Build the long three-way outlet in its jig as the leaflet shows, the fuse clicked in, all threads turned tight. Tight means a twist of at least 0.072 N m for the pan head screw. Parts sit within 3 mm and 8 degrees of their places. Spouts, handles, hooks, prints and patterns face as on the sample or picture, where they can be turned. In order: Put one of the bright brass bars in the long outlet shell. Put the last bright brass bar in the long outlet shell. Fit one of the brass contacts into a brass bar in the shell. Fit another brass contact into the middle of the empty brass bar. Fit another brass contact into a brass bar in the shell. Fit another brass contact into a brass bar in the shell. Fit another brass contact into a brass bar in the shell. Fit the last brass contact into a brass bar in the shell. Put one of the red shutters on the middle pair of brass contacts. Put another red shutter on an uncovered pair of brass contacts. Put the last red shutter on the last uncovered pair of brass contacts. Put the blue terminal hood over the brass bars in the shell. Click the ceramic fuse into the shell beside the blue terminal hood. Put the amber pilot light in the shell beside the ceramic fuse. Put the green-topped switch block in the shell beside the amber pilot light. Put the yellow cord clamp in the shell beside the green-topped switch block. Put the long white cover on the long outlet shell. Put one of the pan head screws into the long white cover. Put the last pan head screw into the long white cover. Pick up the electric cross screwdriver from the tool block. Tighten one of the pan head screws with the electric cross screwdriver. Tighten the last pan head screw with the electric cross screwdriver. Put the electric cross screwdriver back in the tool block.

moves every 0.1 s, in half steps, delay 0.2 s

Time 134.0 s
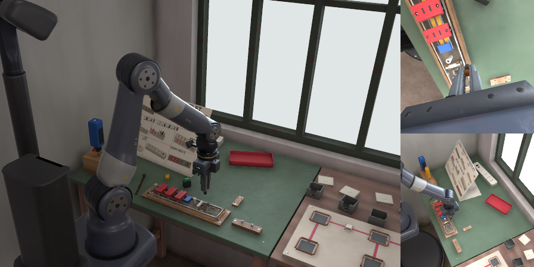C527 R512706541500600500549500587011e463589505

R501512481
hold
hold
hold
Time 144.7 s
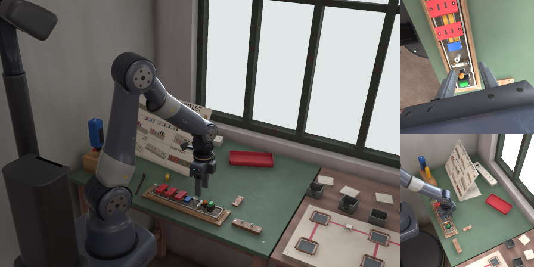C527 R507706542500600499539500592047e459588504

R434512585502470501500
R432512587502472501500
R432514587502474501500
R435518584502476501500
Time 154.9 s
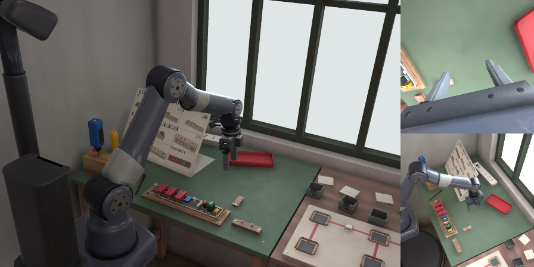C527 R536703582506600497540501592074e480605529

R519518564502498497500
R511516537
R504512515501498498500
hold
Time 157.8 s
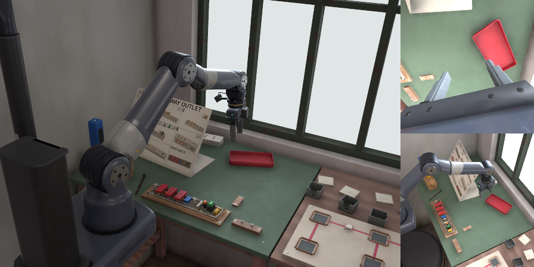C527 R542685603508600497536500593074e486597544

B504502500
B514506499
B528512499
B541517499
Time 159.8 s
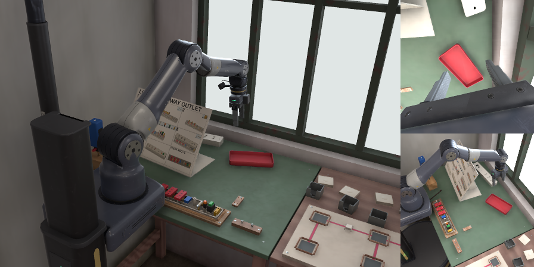C527 R546685639508600497537500593074e490597579

R420538556
R408544563
R406546566
R406544566
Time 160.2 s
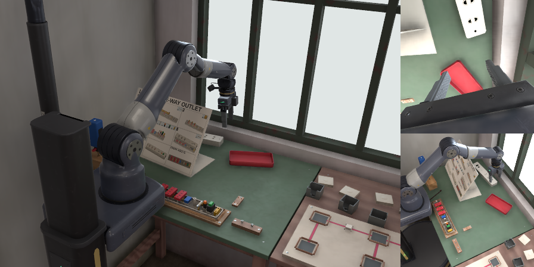C527 R534692648508600497537500593074e485599585

R406546566
R409548564
R422550556
R439548543
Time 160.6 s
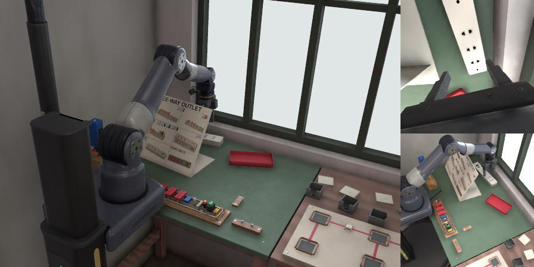C527 R515701661508600496537500593074e476606595

R464534524
R487520508
R497508501
hold
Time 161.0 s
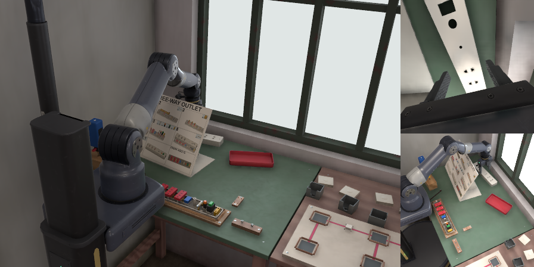C527 R499712672508600496537500593074e470614602

hold
hold
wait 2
R502498497
hold
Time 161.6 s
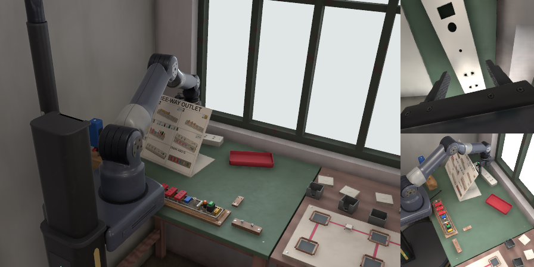C527 R499713672508600497537500593074e470615603

hold
hold
R499506497
R501516496500500500493
R499524494
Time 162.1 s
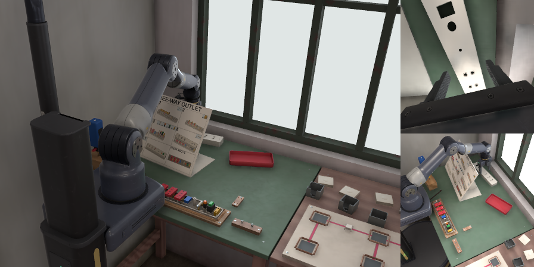C527 R499713672508600497537500593074e470615602

R499524497
R499522497
R499516497
R499510497
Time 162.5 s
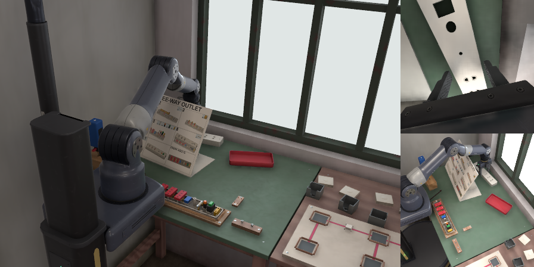C527 R499719672508600496537500593067e471617603

R501506498
hold
hold
R499498497500500500487
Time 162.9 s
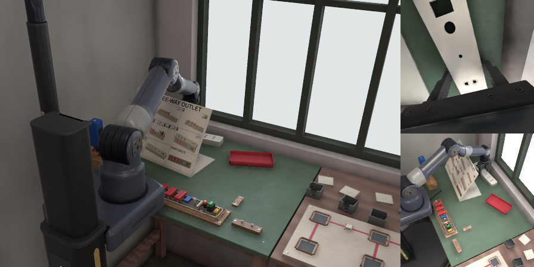C527 R499721672508600496537500593067e471619604

hold
hold
hold
hold
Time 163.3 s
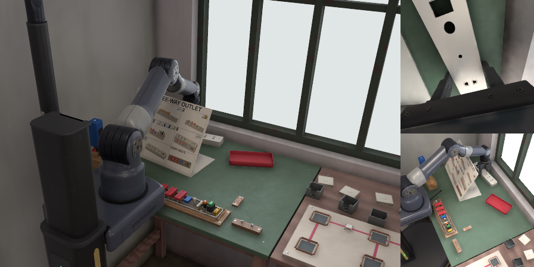C527 R499721672508600496537500593058e471619604

R501498498500500500496
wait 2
R499498497
R499496497
R499486497
R502472494500504500500
R510450482500514500500
R522432469500526500500
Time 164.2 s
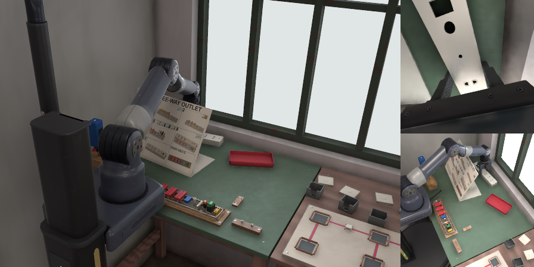C527 R499720672508600496537501593057e471618604

R536424447500544500500
R549424429500560500500
R553430420500568500500
R553440420499570502500
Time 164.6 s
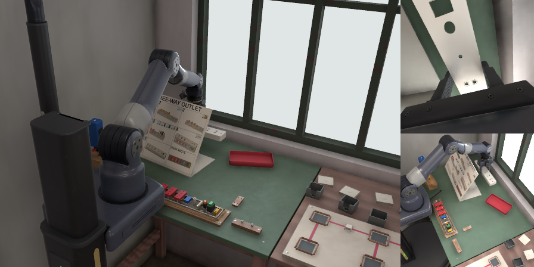C527 R502709667508600495550500587057e472608598

R553448420499570502500
R554450418500570500500
R554450418500570500500
R553452417498570499500
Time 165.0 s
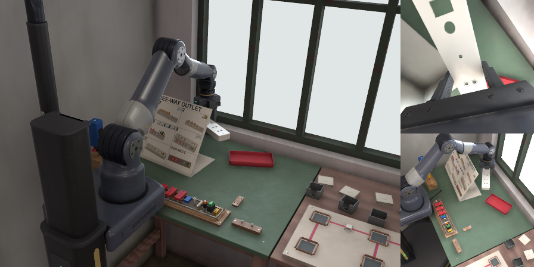C527 R515694649503600492589501545057e478596587

R550456418498570499500
R545458417500572500500
R535464415500570500500
R524472412500570500500
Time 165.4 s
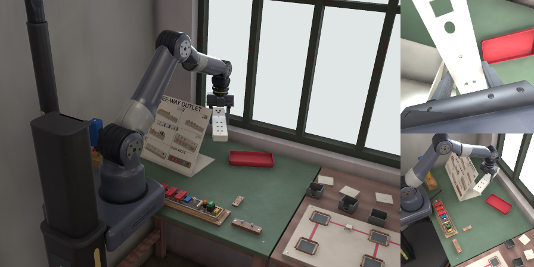C527 R527684631499600491600500493057e482588575

R508484411500570500500
R492494409499570502500
R476510408497572501500
R463526406498572499500
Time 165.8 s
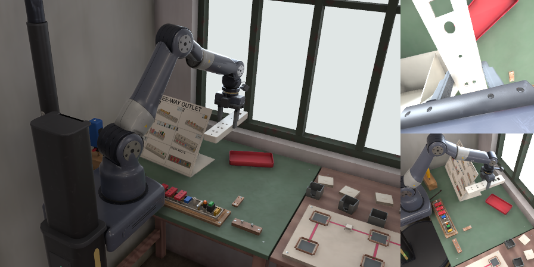C527 R533678613495600493582501443057e483580563

R452538408500570500500
R446544409500570500500
R443550410500570500500
R441552413500568500500
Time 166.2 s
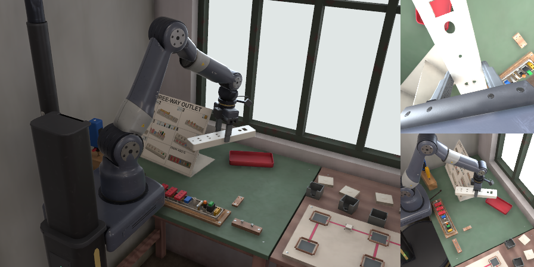C527 R527682596492600496547500412057e478573552

R441552413499566502500
R442552416499566502500
R448546425500558500500
R454540436498548499500
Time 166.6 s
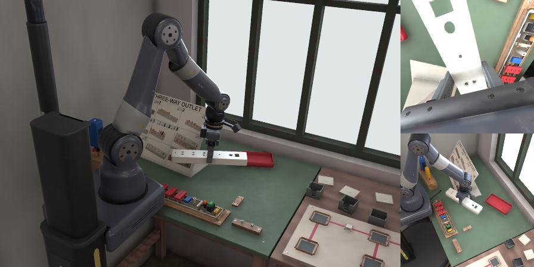C527 R515693576491600501496500400057e475569544

R469528454498534499500
R482516473500520500500
R490508486499510502500
hold
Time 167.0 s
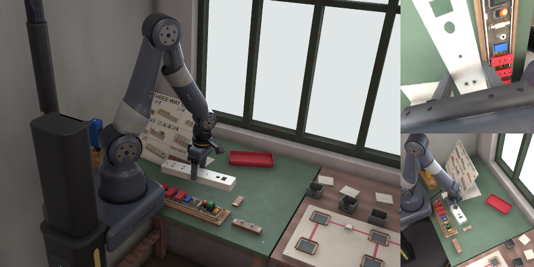C527 R504704560492600504455500411057e475569540

R500498500500500500500
hold
R498498499
R492500487
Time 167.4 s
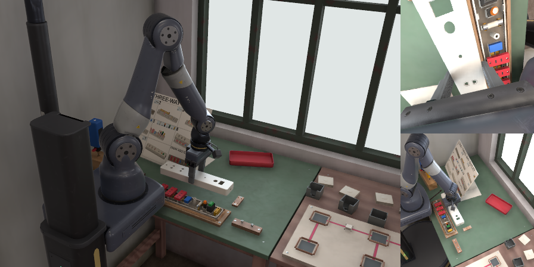C527 R503705558492600504451499413057e476569540

R485502473
R476500457
R470500445
R470502448
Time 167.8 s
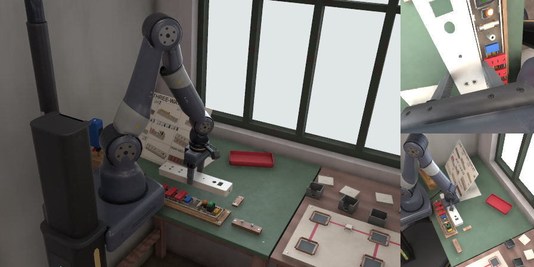C527 R502705555492600504451500413057e475568538

R475508456
R483512469
R491516482
R496520492
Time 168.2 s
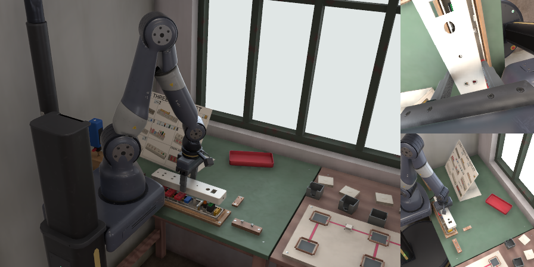C527 R496706545492600504451500413057e473567533

R499522497
R500522500
R500520500
R500520500
